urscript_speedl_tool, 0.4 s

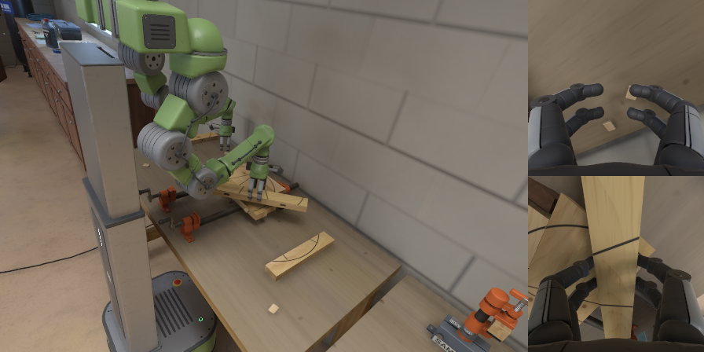R 56 675 971, 1 100 0, -18 0 -98, 52, tips 18 -34 146, 18 34 146, -18 34 146, -18 -34 146. L -129 755 1492, 0 100 -1, -11 1 99, 32, tips 18 24 131, 18 -24 131, -18 -24 131, -18 24 131. Base. Camera 807, 7 52 85, 99 -13 0

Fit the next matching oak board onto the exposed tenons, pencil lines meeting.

speedl(in_tool([-0.239, -0.032, 0.000, 0.00, 0.01, 0.96]), a=5) # right
rq_move(179) # right
set_thumb([0.000, 0.000, 0.000]) # right
set_index([0.000, 0.000, 0.000]) # right
set_middle([0.000, 0.000, 0.000]) # right
set_ring([0.000, 0.000, 0.000]) # right
speedl(in_tool([0.032, 0.077, 0.024, 0.00, 0.01, 0.21]), a=5) # left
rq_move(190) # left
set_thumb([0.000, 0.000, 0.000]) # left
set_index([0.000, 0.000, 0.000]) # left
set_middle([0.000, 0.000, 0.000]) # left
set_ring([0.000, 0.000, 0.000]) # left
set_base([0.000, 0.000, 0.000])
